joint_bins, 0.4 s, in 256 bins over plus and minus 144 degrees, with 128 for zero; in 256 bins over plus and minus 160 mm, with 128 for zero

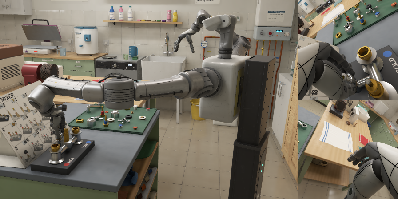R joints 27 99 15 110 -83 92 -150, 444 -400 1238, 0 0 -100, 100 0 0, 104, tips 9 -10 133, 25 112 135, 7 113 135, -11 113 131. L joints 50 85 -51 78 129 -68 -63, 596 545 946, -2 -4 -100, -50 87 -3, 20, tips 15 -32 134, 25 -65 135, 7 -71 134, -11 -46 60. Torso joints 692. Base. Camera -351 1361 1464, 49 -82 -28, -86 -52 2

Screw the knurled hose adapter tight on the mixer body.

128 128 128 128 128 128 128 255 128 128 128 128 128 128 128 128 128 128 128 128 132 121 130 118 126 112 113 13 128 128 128 128 128 128 128 128 128 128 128 128 128 128 128 128
